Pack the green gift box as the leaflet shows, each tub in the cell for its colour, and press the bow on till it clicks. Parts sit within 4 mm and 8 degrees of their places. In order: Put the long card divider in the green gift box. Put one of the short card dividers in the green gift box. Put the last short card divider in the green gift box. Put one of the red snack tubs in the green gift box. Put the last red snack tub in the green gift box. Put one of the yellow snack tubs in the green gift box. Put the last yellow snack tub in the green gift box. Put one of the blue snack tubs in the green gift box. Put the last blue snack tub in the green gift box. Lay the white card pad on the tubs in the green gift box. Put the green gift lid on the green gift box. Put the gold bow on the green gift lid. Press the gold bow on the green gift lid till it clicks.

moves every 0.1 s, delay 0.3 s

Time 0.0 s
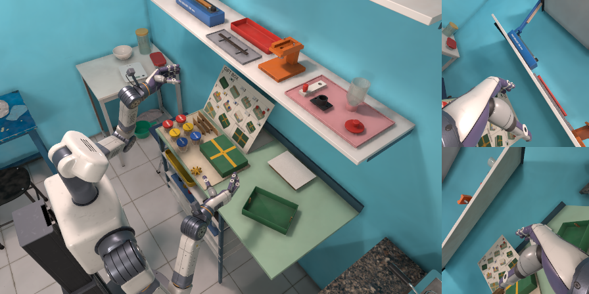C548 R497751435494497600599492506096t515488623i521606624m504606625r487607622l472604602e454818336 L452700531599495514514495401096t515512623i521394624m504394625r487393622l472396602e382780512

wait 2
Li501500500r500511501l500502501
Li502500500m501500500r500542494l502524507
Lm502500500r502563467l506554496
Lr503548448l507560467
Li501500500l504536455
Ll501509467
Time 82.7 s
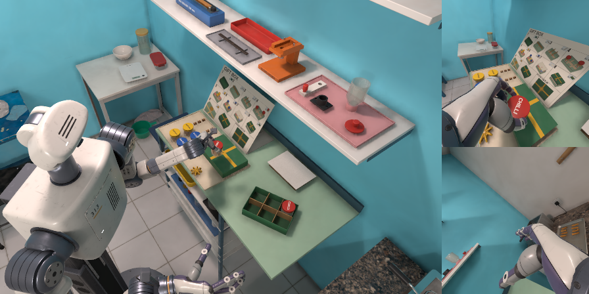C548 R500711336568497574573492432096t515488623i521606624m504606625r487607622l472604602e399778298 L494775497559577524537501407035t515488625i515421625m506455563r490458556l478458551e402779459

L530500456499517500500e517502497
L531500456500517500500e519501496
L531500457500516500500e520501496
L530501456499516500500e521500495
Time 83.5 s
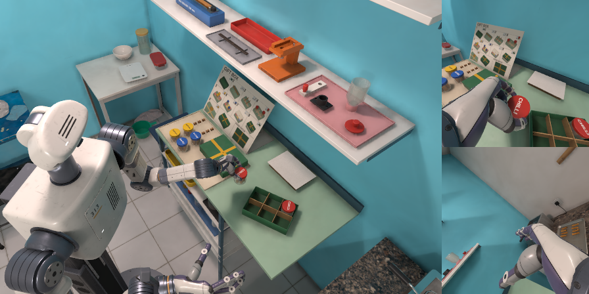C548 R500711336568497574573492432096t515488623i521606624m504606625r487607622l472604602e399778299 L520775458564577494489501401035t515488625i515421625m506455563r490458556l478458551e417780455

L514523479499508500500
L506521491500504500500
L501513498
hold
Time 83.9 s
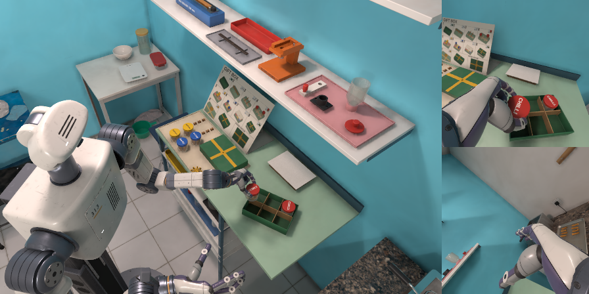C548 R500711336568497574573492432096t515488623i521606624m504606625r487607622l472604602e399778299 L532780441561577480469501405035t515488625i515421625m506455563r490458556l478458551e424780452

hold
hold
L500510502499500500500
L499520503498500500500
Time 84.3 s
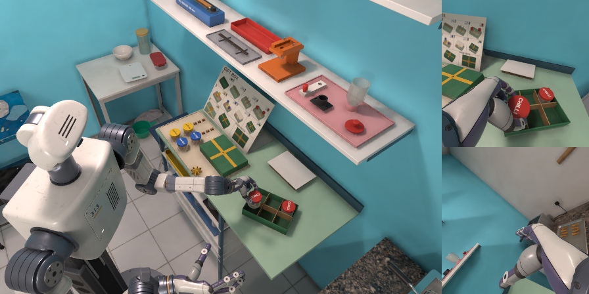C548 R500711336568497574573492432096t515488623i521606624m504606625r487607622l472604602e399778298 L533786438560577478465501406035t515488625i515421625m506455563r490458556l478458551e422781452

L499526502e491501503
L499527501e493501502
L500523500e494500500
L500518500
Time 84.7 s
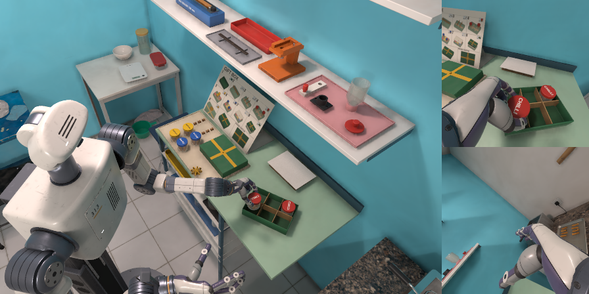C548 R500711336568497574573492432096t515488623i521606624m504606625r487607622l472604602e399778298 L533792439560576477465499406035t515488625i515421625m506455563r490458556l478458551e420781452

L500514500
L499511500t501489499i501510499
L500506500t500496500i500503500
L500502500t500501500i500499500
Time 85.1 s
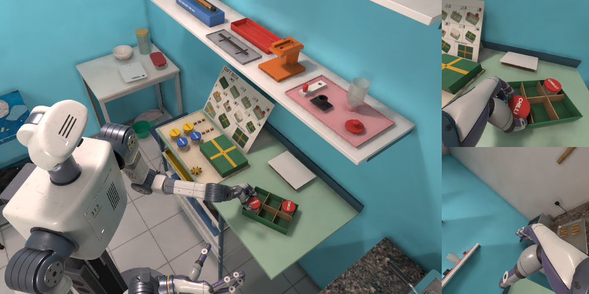C548 R500711336568497574573492432096t515488623i521606624m504606625r487607622l472604602e399778298 L533801439560576477465499406035t515488625i515421625m506455563r490458556l478458551e418781452

Lt500503500i500497500
Lt500505500i500495500
Lt499505500i500494500m500501505r500501502l501502502
Lt499502500i500496500m500502507r500502506l500501503
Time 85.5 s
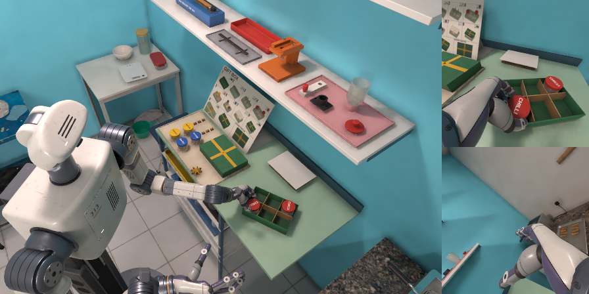C548 R500711336568497574573492432096t515488623i521606624m504606625r487607622l472604602e399778298 L533803439560576477465499406038t516490625i515419625m506455563r490458556l478458551e417781452

Lt500499500m500501507r500500505l500502505
Lm500500506r500501503
Lr500500502l500500502
Lr500500502l501500502
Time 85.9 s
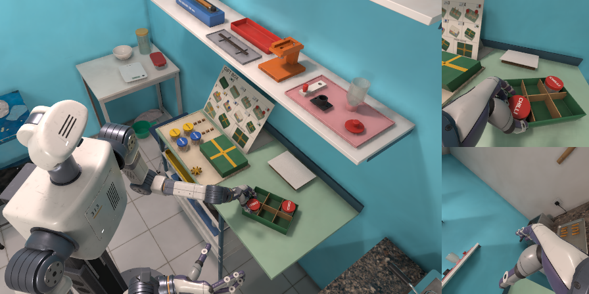C548 R500711336568497574573492432096t515488623i521606624m504606625r487607622l472604602e399778298 L533803439560576477465499406044t515494625i515414625m506457569r490459560l478460554e417781452

Lr500500502
Lm500500501r500500502l500500502
L500498500t499501500i500499500r500500502l500500502
L498487503500499500500
L493476507500497501500t500501500r500501501
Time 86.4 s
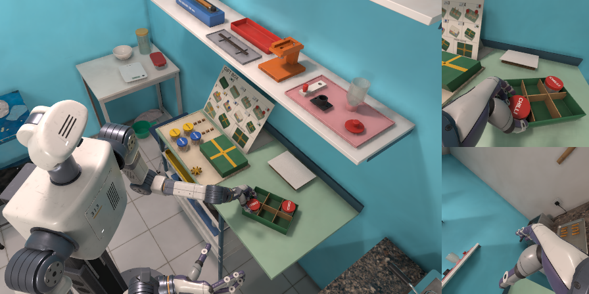C548 R500711336568497574573492432096t515488623i521606624m504606625r487607622l472604602e399778298 L533803439560576477465499406043t515493625i515414625m506457574r490459564l479461558e417781452

L482476519500492501500e491500504
L471484531500487501500e481500506
L464491538500485500500e473500505
L463496539500484500500e471499502
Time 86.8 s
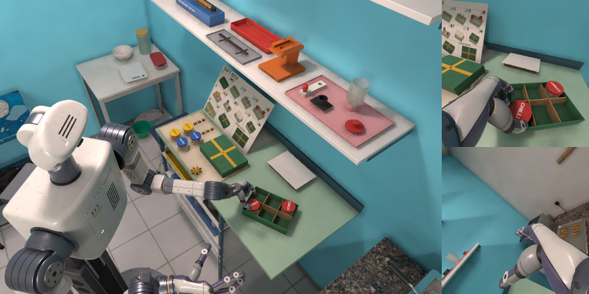C548 R500711336568497574573492432096t515488623i521606624m504606625r487607622l472604602e399778298 L531796441561577479468499405044t515493625i515413625m506457574r490460566l478461560e417781452

L463500539500484501500e472497504
L464501539500484501500e474495510
L464502539500484501500e476493515
L464502539500484501500e476492512
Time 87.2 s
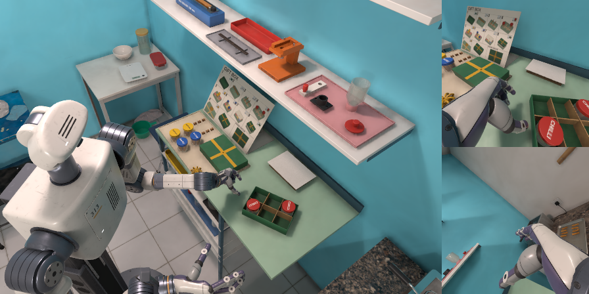C548 R500711336568497574573492432096t515488623i521606624m504606625r487607622l472604602e399778298 L516793458563577492490498401044t515494625i515413625m506457574r490460566l478461560e407781454

L464502539500484501500e477493506
L464501539501484501500e478495501
L464501539501484501500e479495499
L465501539500484501500e481494501
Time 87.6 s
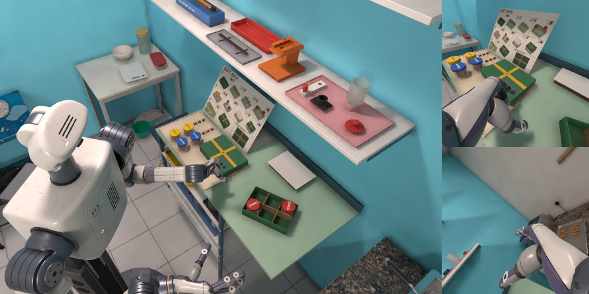C548 R500711336568497574573492432096t515488623i521606624m504606625r487607622l472604602e399778298 L501794475563578507513498401044t515494625i515413625m506457574r490460566l478461560e396778459

L465502538500484501500e483492506
L464502539500483501500e483489512
L464501540500483501500e484490511
L465501539500484501500e487493504
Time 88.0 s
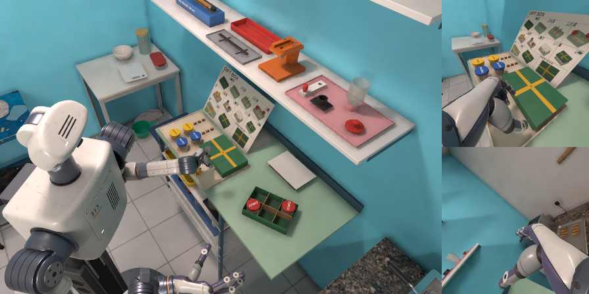C548 R500711336568497574573492432096t515488623i521606624m504606625r487607622l472604602e399778298 L486794493558578521536498407044t515494625i515413625m506457574r490460566l478461560e386775460

L465501539500484501500e489496500
L465501539501484501500e491496499
L465501539501484501500e493497500
L465501539500484501500e495497502
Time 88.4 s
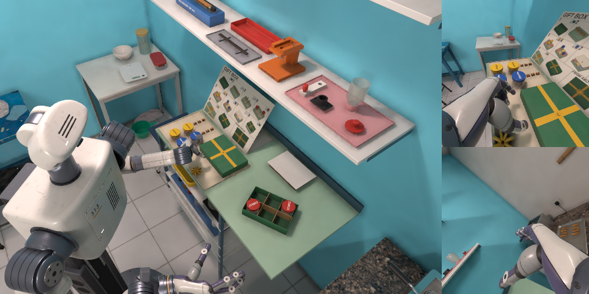C548 R500711336568497574573492432096t515488623i521606624m504606625r487607622l472604602e399778298 L470795510551579534557499418044t515494625i515413625m506457574r490460566l478461560e380771463

L465502539500484501500e498498503
L465501540500484501500e500498505
L467501537500485501500
L470500534500486501500e506503501
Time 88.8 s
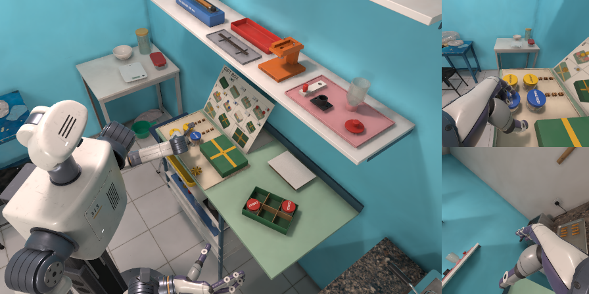C548 R500711336568497574573492432096t515488623i521606624m504606625r487607622l472604602e399778298 L455795528541579545575499433044t515494625i515413625m506457574r490460566l478461560e376770463

L477501526500489500500e507503501
L483501519500492500500
L492500510501496500500
hold
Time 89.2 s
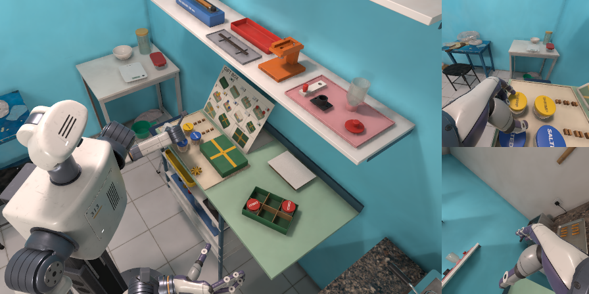C548 R500711336568497574573492432096t515488623i521606624m504606625r487607622l472604602e399778298 L441796543530580552587500451044t515494625i515413625m506457574r490460566l478461560e377770465

hold
hold
hold
L500507500
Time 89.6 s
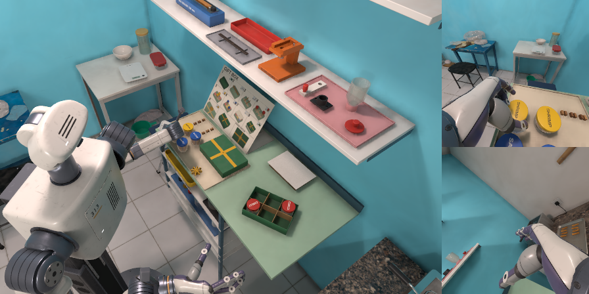C548 R500711336568497574573492432096t515488623i521606624m504606625r487607622l472604602e399778298 L437796547527580554589500455044t515494625i515413625m506457574r490460566l478461560e378770465

L500514500
L500516500
L500513500
L500508500
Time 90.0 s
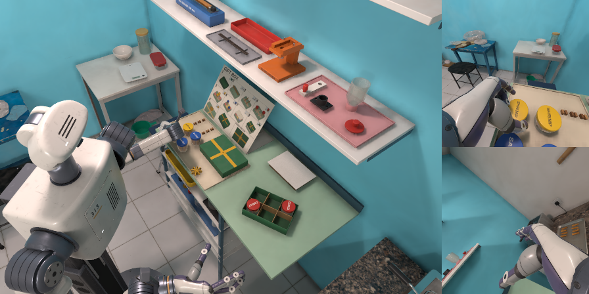C548 R500711336568497574573492432096t515488623i521606624m504606625r487607622l472604602e399778298 L438798547527580554589500455044t515494625i515413625m506457574r490460566l478461560e378770465

hold
hold
Lt500497500i500505500
hold
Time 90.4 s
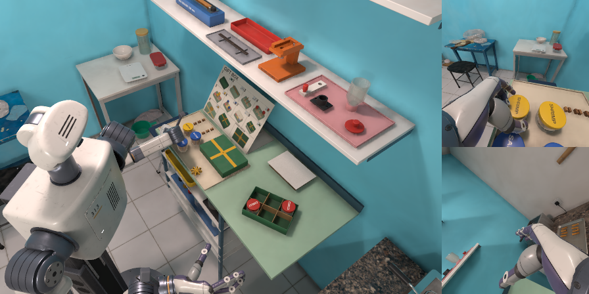C548 R500711336568497574573492432096t515488623i521606624m504606625r487607622l472604602e399778298 L438802547527580554589500455044t515494625i515413625m506457574r490460566l478461560e379771463

Lt500497500i500504500
Lt500497500i500505500
hold
Lt500497500i500499500
Lt500499500i500502500
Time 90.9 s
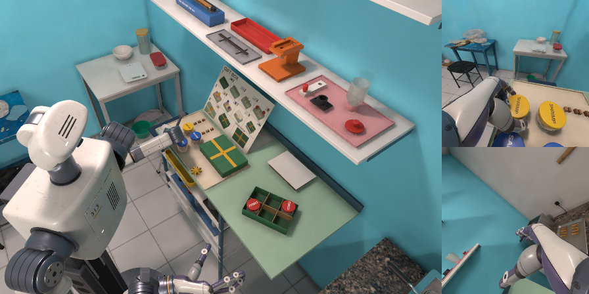C548 R500711336568497574573492432096t515488623i521606624m504606625r487607622l472604602e399778298 L438802547527580554589500455039t515491625i515417625m506457574r490460566l478461560e379771463

Lt500495499i501508499m500500498r500499498l500500499
Lt500490499i501513499m500500497r500500497l501500497
Lt501487499i501512499m500500497r500500497
Lt501485499i501513499m500500497r500500497l501500497
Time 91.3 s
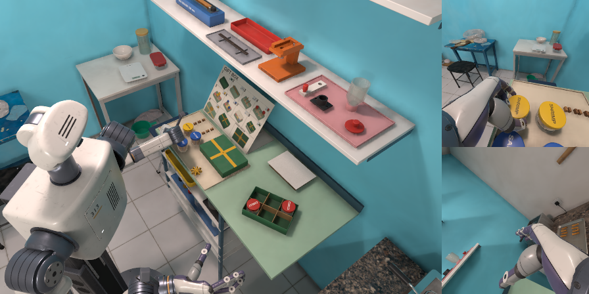C548 R500711336568497574573492432096t515488623i521606624m504606625r487607622l472604602e399778298 L438802547527580554589500455037t515489625i515418626m506457574r490460566l478461560e379771463

Li501513498m500500497r500500497
Li501514498m500500497r500500497l500500498
Lm500500497r500500497l500500498
hold
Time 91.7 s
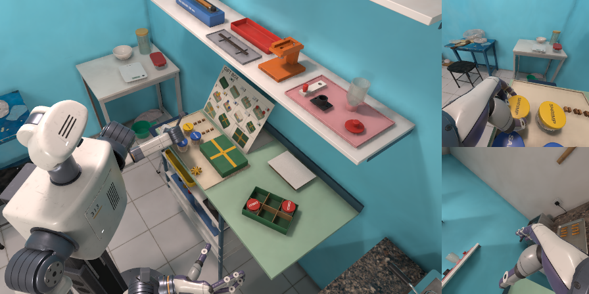C548 R500711336568497574573492432096t515488623i521606624m504606625r487607622l472604602e399778298 L438802547527580554589500455035t515488624i515421626m506457570r490460562l479461556e379771463

L500498499m500500497r500499497l500499498
L500486499e498497506
L501471499m500500497r499499498l500499498e498495510
L505457496500502501500e500494513
L511452491500504501500m500499498r499499499l500499499e503494514
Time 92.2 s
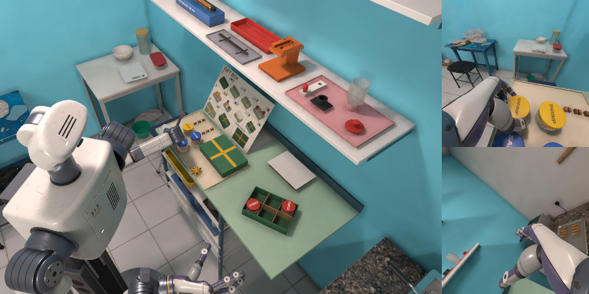C548 R500711336568497574573492432096t515488623i521606624m504606625r487607622l472604602e399778298 L438802547527580554589500455035t515488625i515421625m506457566r491460558l479460553e379771463

L521455483500507500500e506496514
L530464475500510500500e509498512
L537478469500513500500m500499500r500498500e511500509
L540489466500514500500e512502506
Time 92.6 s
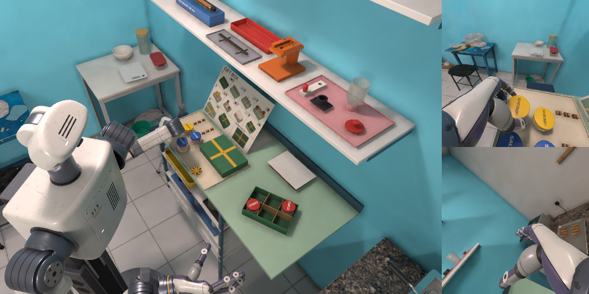C548 R500711336568497574573492432096t515488623i521606624m504606625r487607622l472604602e399778298 L440786545528580554588501453035t515488625i515421625m506456563r490459556l478459552e379769468

L542497464499515500500e513503504
L542499465500516500500e515504504
L543500465500516500500e517504504
L542500465500515500500e520504504
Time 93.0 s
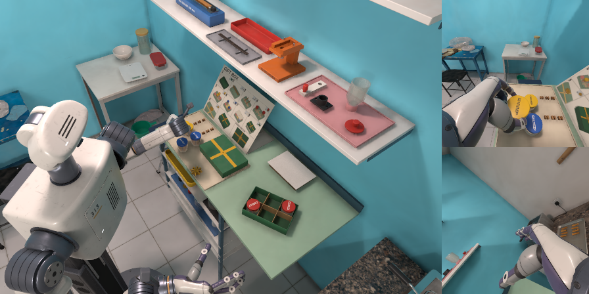C548 R500711336568497574573492432096t515488623i521606624m504606625r487607622l472604602e399778298 L455775532537580548579501438035t515488625i515421625m506455563r490457556l478458551e383769472

L542500465499515500500e521503505
L542500464499516499500e523504505
L543500464500516499500e525504504
L543500464500516500500e528503502
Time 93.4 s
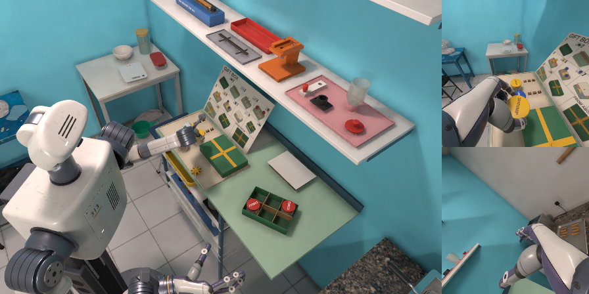C548 R500711336568497574573492432096t515488623i521606624m504606625r487607622l472604602e399778299 L473775517546580539563501422035t515488625i515421625m506455563r490457556l478458551e391770474

L543500465500516500500e529502501
L543500465499516500500e530502500
L542500465499515500500e530502499
L542500465499515500500e531501497
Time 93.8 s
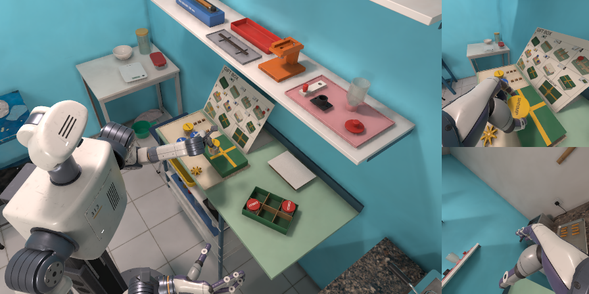C548 R500711336568497574573492432096t515488623i521606624m504606625r487607622l472604602e399778298 L492775501554580527543501410035t515488625i515421625m506455563r490457556l478458551e402772476

L543500465500516499500e531500496
L543499465500516499500e531500495
L543499465500515500500e531499493
L543500465499515500500e531498492
